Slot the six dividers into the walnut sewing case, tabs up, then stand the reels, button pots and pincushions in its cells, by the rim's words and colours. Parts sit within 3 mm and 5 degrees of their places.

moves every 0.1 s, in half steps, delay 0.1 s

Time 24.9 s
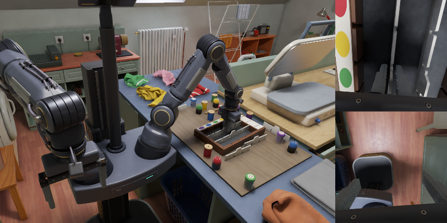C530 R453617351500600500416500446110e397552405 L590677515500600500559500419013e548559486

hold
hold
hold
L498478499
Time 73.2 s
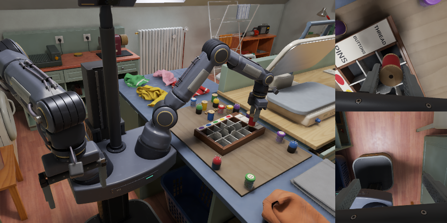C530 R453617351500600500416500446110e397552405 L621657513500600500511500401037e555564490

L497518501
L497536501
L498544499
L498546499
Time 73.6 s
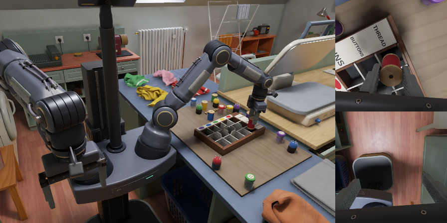C530 R453617351500600500416500446110e397552405 L621662514500600500511500401037e556566490

L497540501
L497530501
L497520501
L497510501500500500510
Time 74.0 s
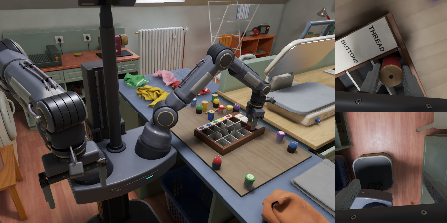C530 R453617351500600500416500446110e397552405 L621671513500600500511500401037e560569490

L497502501500500500507
hold
hold
L498500499
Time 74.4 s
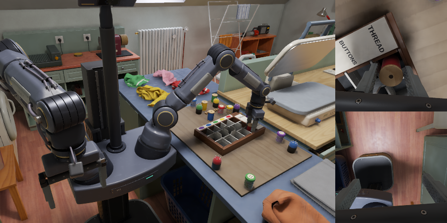C530 R453617351500600500416500446110e397552405 L621671513500600500511500401047e561569490

hold
hold
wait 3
L497476501
L503456499
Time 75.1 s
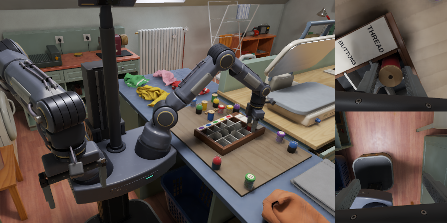C530 R453617351500600500416500446110e397552405 L621672513500600500511500401044e561569490

L529446490500494496500
L559450479500488494500
L581468472501482492500
L590488469502480490512
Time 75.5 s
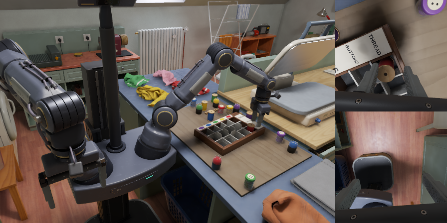C530 R453617351500600500416500446110e397552405 L628661511502600500516500401044e560568489

L591498467502482488500
L588502470502482488500
L573504476503484491500
L556508480503488492500
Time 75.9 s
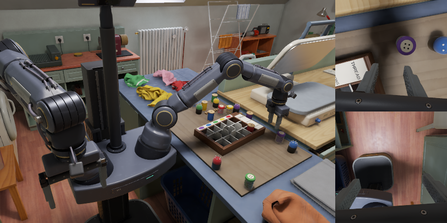C530 R453617351500600500416500446110e397552405 L648660504510600503530500405044e570578485

L536510488500492494500
L517510494
L504506500501498498500
hold
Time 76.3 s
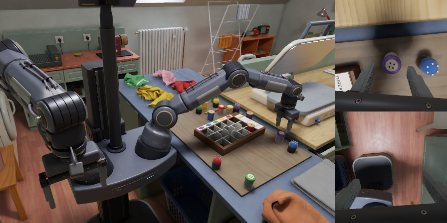C530 R453617351500600500416500446110e397552405 L657663501513599505536500407056e576585483

hold
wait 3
L496496500
hold
hold
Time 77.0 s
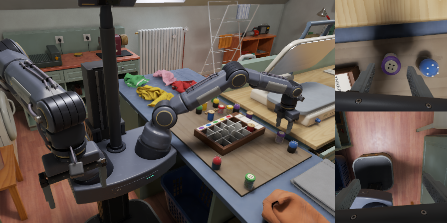C530 R453617351500600500416500446110e397552405 L657663501513599505536500407056e576585482

hold
L498514499
L498530499
L497538501
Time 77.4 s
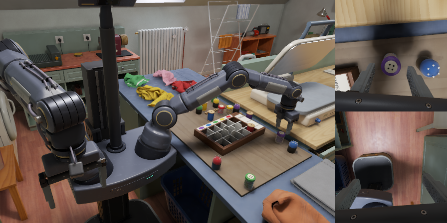C530 R453617351500600500416500446110e397552405 L657666501513599505536500407056e576585482

L497534501
L497524501
L498514499
hold
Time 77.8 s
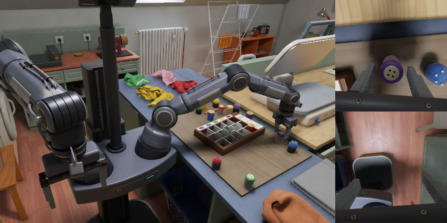C530 R453617351500600500416500446110e397552405 L658672501513599505536500407056e577588482

hold
hold
L497498501500500500477
hold
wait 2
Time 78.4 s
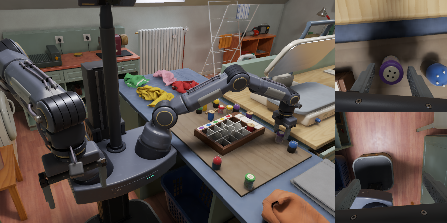C530 R453617351500600500416500446110e397552405 L657673501513599505536500407056e578588482

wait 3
L497496501500500500493
L497496501500500500504
hold
hold
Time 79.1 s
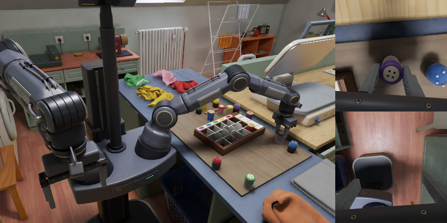C530 R453617351500600500416500446110e397552405 L657673501513599505536500407038e578588482

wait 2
L496474500
L490446498
L469424497
L444420496
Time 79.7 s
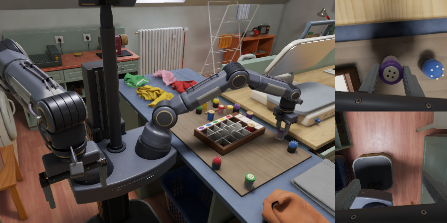C530 R453617351500600500416500446110e397552405 L656666501513599505536500407038e576586482

L419434494
L399456491
L391476490
L388490491
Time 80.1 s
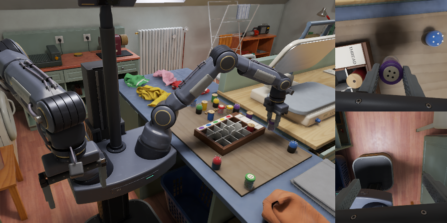C530 R453617351500600500416500446110e397552405 L638654499513599505536500407038e561568482

L388498491
L386498490
L386498490
L386498490
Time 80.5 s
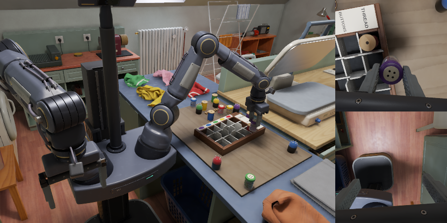C530 R453617351500600500416500446110e397552405 L614653497513599505536500407038e542556487

L386498490
L391498490
L393500490e407492534
L395502491
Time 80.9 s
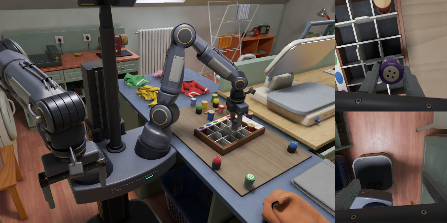C530 R453617351500600500416500446110e397552405 L590653494513599505536500407038e521551497

L409504492
L430506493
L455508496
L475510499
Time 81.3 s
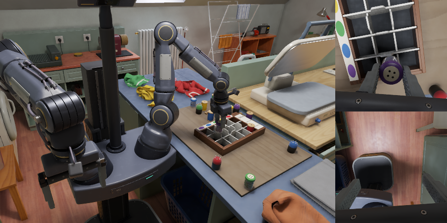C530 R453617351500600500416500446110e397552405 L572655493513599505536500407038e503551501

L489506500
hold
hold
hold
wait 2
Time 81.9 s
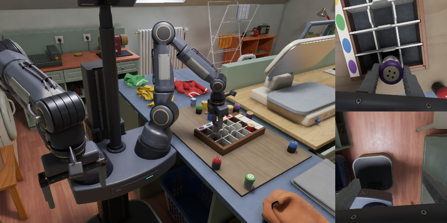C530 R453617351500600500416500446110e397552405 L570656492513599505537500407038e501551502

L502500501
hold
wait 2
L497520501
L497540501
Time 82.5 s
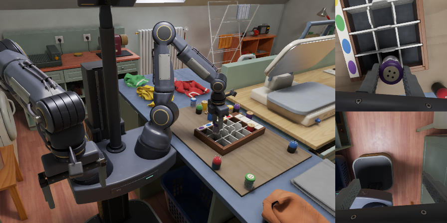C530 R453617351500600500416500446110e397552405 L570656492513599505536500407038e501551502

L499548502
L499546502
L499540502
L498532499
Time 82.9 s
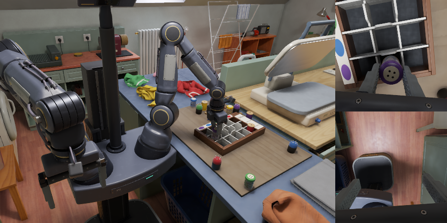C530 R453617351500600500416500446110e397552405 L570666493513599505537500407038e510550499

L498520499
L499512502500500500510
L499504502500500500507
hold
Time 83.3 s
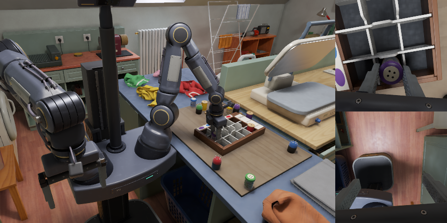C530 R453617351500600500416500446110e397552405 L570671493513599505536500407038e516550497

hold
hold
hold
L498478499
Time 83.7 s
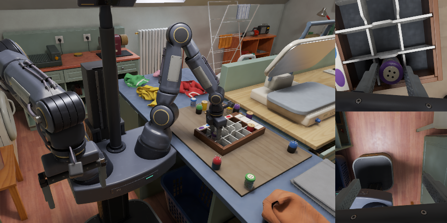C530 R453617351500600500416500446110e397552405 L570671493513599505536500407045e516550497

L500456494498502499500
L511448466497504501500
L520456433499508504510
L527474414498510506500
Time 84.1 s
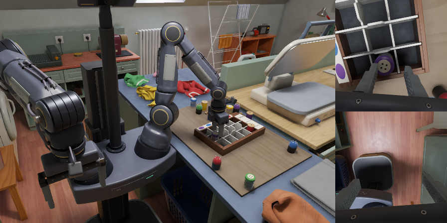C530 R453617351500600500416500446110e397552405 L572662487512599504534500406045e510551499

L528490406498510506500
L530498402498510506500
L530500400498510506500
L530500402498510506500
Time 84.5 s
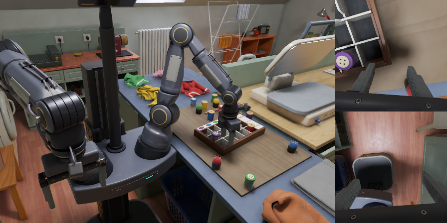C530 R453617351500600500416500446110e397552405 L578660466508600503527500404055e520551497

L530498402499510504500
L530498400497510503500
L529500404496512505500
L528502406498512506500
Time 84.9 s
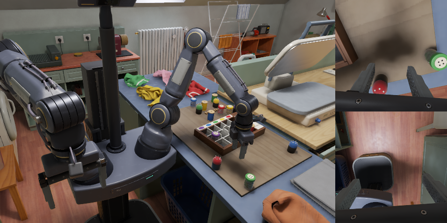C530 R453617350500600500416500446110e397552405 L585660445504600501520500402055e535554488

L528504408498510506500
L522506423499508504500
L518508439499506502500
L510512461499504502500
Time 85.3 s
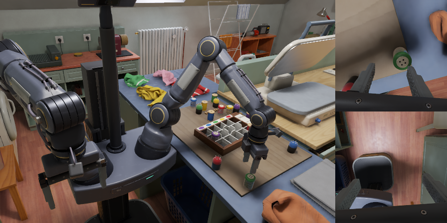C530 R453617350500600500416500446110e397552405 L591661426500600501512501401055e548559477

L504512482
L501508496
L500502500
hold
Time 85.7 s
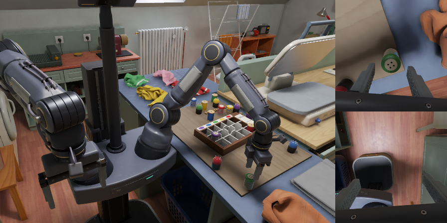C530 R453617351500600500416500446110e397552405 L592664422500600500511500401055e551561472

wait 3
L497496503
hold
L497498501
hold
hold
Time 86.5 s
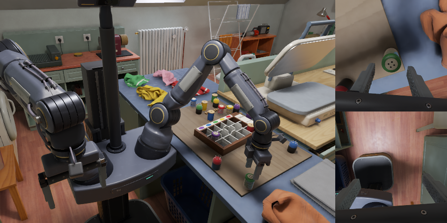C530 R453617351500600500416500446110e397552405 L592663422500600500511500401055e551561473

L499512502
L499524502
L499526502
L499522502
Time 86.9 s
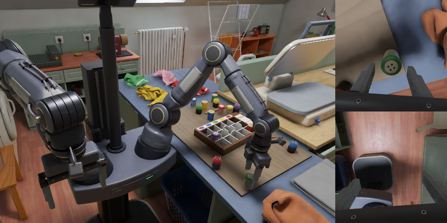C530 R453617350500600500416500446110e397552405 L592667422500600500511500401055e552562472

L499514502
L499508502
hold
hold
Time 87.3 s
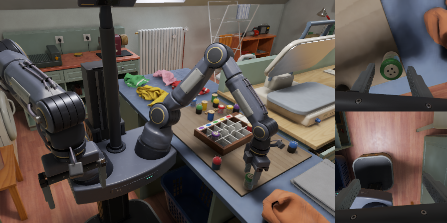C530 R453617350500600500416500446110e397552405 L592670422500600500511500401055e554563470

L498498499498500499477
hold
hold
L499498502
hold
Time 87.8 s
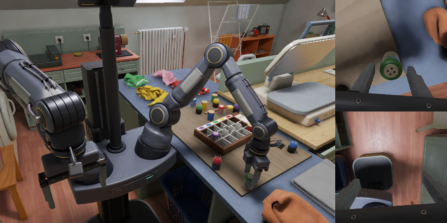C530 R453617351500600500416500446110e397552405 L592670422500600500511500401049e554563470

hold
hold
L497498501500500500493
L497498501500500500504
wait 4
L499474504
L499448508
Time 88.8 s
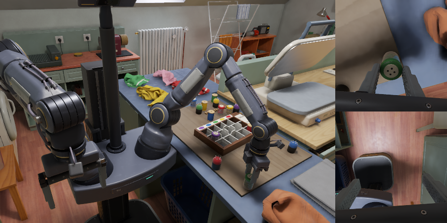C530 R453617350500600500416500446110e397552405 L592670422500600500511500401039e554563471

L498428529
L497422554
L499438578
L499458596
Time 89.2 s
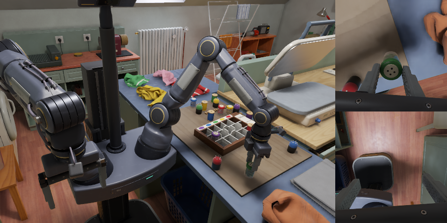C530 R453617350500600500416500446110e397552405 L592656428500600499511499401039e546558478

L499478608
L499490613
L499496613
L497498612
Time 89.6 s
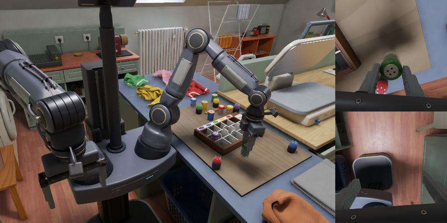C530 R453617351500600500416500446110e397552405 L592651450500600499511499401039e535554489

L498500610
L499500608
L498498610
L497498612
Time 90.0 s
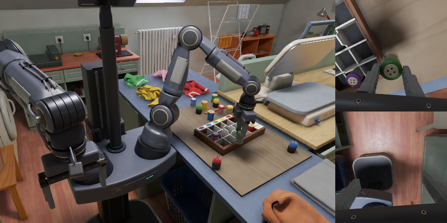C530 R453617351500600500416500446110e397552405 L592651474500600499511499401039e527552493

L498500610
L499502602
L499504589503502499500
L499506568
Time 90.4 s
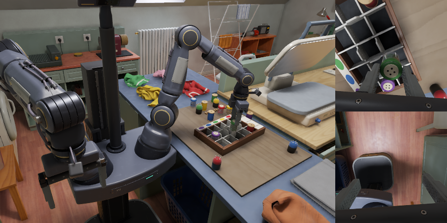C530 R453617351500600500416500446110e397552405 L592651498500600499511499401039e525551493

L499508544
L500508523
L498504510
hold
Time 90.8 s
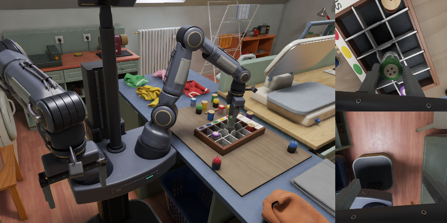C530 R453617351500600500416500446110e397552405 L592653508500600500510500401039e528552493

hold
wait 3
L499500497
hold
hold
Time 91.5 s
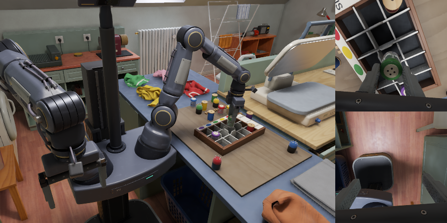C530 R453617351500600500416500446110e397552405 L592653508500600500510500401039e528552493

L499498502
hold
L499502502
L497518501
L497536501
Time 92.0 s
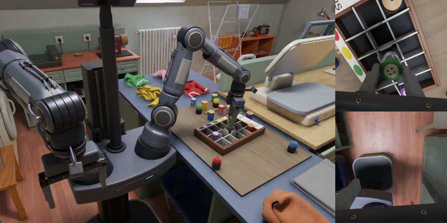C530 R453617351500600500416500446110e397552405 L592654508500600500510500401039e528552492

L497544501
L497546501
L497540501
L499530502
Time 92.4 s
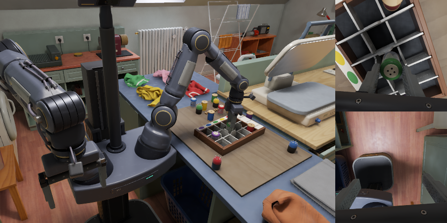C530 R453617351500600500416500446110e397552405 L592664508500600500510500401039e534554491

L497520501
L497512501500500500510
L497504501500500500507
L500500500
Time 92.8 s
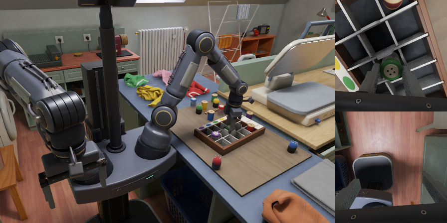C530 R453617351500600500416500446110e397552405 L592668508500600500510500401039e538555491

hold
hold
hold
hold
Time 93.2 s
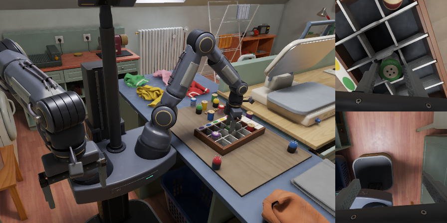C530 R453617351500600500416500446110e397552405 L592668508500600500510500401046e538555491

hold
L498480512
L500460530
L500460564
L500472594500500500510
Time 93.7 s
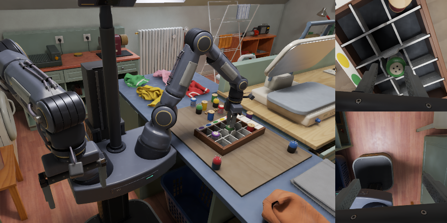C530 R453617351500600500416500446110e397552405 L592663513500600500510500401046e536554491

L502484610
L502492610
L504496612
L502498610
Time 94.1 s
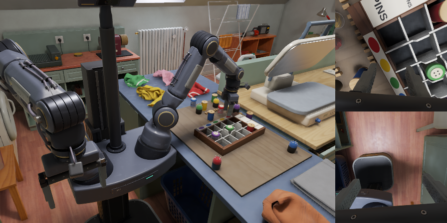C530 R453617351500600500416500446110e397552405 L593660536500600500510500401056e542558492

L502502611
L500504609
L501506596
L500510575
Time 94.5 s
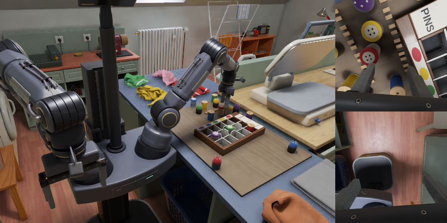C530 R453617351500600500416500446110e397552405 L593661560500600500510500401056e554567499

L500512547
L499512525
L498508510
L499502502
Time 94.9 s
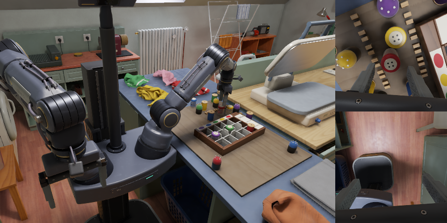C530 R453617351500600500416500446110e397552405 L594663569500600500510500401056e559574506

hold
hold
hold
hold
L498514499
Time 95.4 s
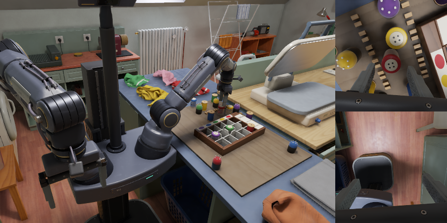C530 R453617351500600500416500446110e397552405 L594664569500600500510500401056e559574506

L496532499
L496538499
L498536499
L497526501
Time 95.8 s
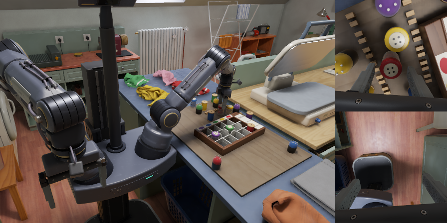C530 R453617351500600500416500446110e397552405 L594670569500600500510500401056e561576507

L497514501
L498506499
hold
hold
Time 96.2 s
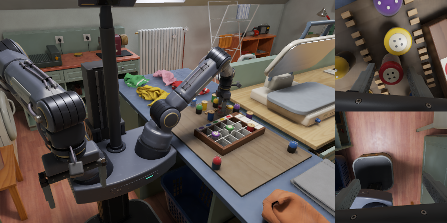C530 R453617351500600500416500446110e397552405 L594674569500600500510500401056e562578508

L498498499500498500477
hold
hold
hold
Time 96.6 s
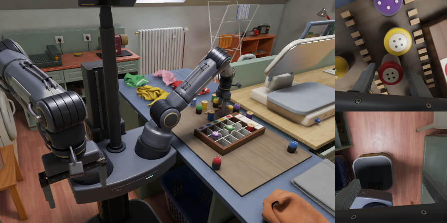C530 R453617351500600500416500446110e397552405 L594674569500600500511500401047e562578508

hold
hold
L497498501500500500493
L497498501500500500504
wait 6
L498476499
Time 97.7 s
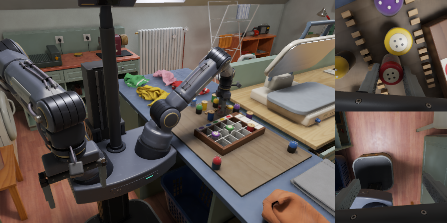C530 R453617351500600500416500446110e397552405 L594674569500600500511500401039e562578508

L499454497
L503430492
L507418481
L516424457
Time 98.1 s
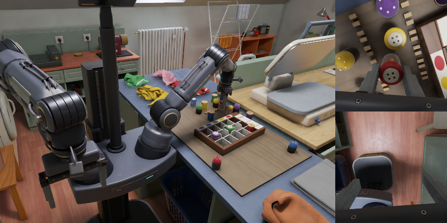C530 R453617351500600500416500446110e397552405 L594663568500600500511500401039e560574506

L527444433
L534472419
L538488409
L537498411
